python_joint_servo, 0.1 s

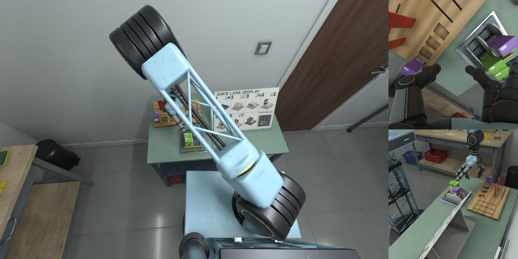R joints -49 55 -22 105 39 29 134, 603 336 167, 0 -1 -100, -70 -72 1, 58, tips 0 -42 176, 30 125 157, 0 39 178, -30 125 157. Torso joints 797. Base. Camera 6 204 1070, 49 0 -87, 1 -100 0
arm.servo_j([-0.853, 0.951, -0.386, 1.834, 0.686, 0.498, 2.337])
arm.gripper.move(0.058)
arm.move_thumb(0.000, -0.042, 0.176)
arm.move_index(0.030, 0.125, 0.157)
arm.move_middle(0.000, 0.039, 0.178)
arm.move_ring(-0.030, 0.125, 0.157)
torso.move(0.797)
base.move(0.000, 0.000, 0.000)

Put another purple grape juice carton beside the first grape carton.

arm.servo_j([-0.957, 1.041, -0.491, 1.682, 0.774, 0.616, 2.685])
arm.gripper.move(0.057)
arm.move_index(0.030, 0.124, 0.157)
arm.move_ring(-0.030, 0.124, 0.157)
